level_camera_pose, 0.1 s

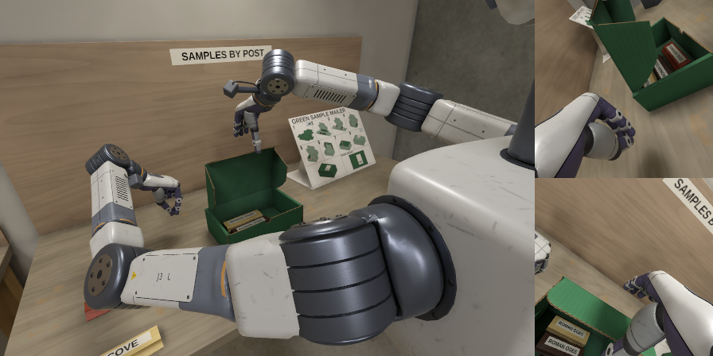R -65 214 698, -9 98 15, -52 -17 83, 96, tips 15 -10 123, 21 104 125, 4 105 125, -13 104 122, -28 100 104. L -295 405 659, 5 100 7, -71 8 -70, 0, tips 15 -41 124, 24 -50 125, 6 -50 125, -10 -41 60, -21 -40 55. Base. Camera 508, -2 43 90, 100 5 0
R484553425491598515448483583096t500500500i500500500m500500500r500500500l500500500 L426601415505600507429508430000t500500500i500500500m500500500r500500500l500500500 B500500500

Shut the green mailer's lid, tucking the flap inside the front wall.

R483558425491599514448484584091t500504501i500497500m500495500r500496500l499499500 L426601415506600506429508430001t500498499i500502500m500501499
